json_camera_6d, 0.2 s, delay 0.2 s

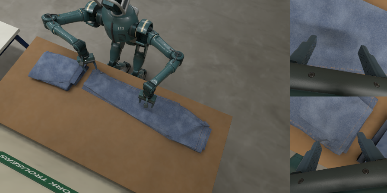R -405 -206 1181, 6 57 82, -96 26 -11, 70. L 8 50 1110, -9 49 87, -91 -39 13, 81. Base. Camera 1181, 0 -32 -95
{"right": {"position": [-0.405, -0.206, 1.181], "rotation": [0.278, 0.780, -0.561, -0.959, 0.262, -0.111], "gripper": 0.070}, "left": {"position": [0.008, 0.050, 1.110], "rotation": [-0.403, 0.778, -0.482, -0.911, -0.390, 0.132], "gripper": 0.081}, "base": [0.000, 0.000, 0.000]}

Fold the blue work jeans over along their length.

{"right": {"position": [-0.406, -0.211, 1.187], "rotation": [0.552, 0.689, -0.470, -0.828, 0.520, -0.210], "gripper": 0.057}, "left": {"position": [-0.042, 0.037, 1.113], "rotation": [-0.404, 0.790, -0.461, -0.912, -0.389, 0.133], "gripper": 0.081}, "base": [0.000, 0.000, 0.000]}
